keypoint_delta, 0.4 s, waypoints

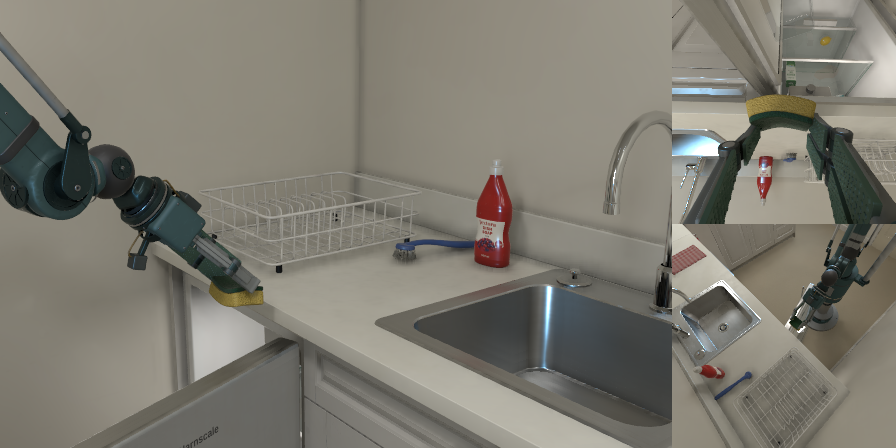R -179 430 1314, 57 69 44, -61 -1 80, 73. Camera 1406, 0 25 97, 100 0 0

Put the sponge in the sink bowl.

R591473469501496503508498497
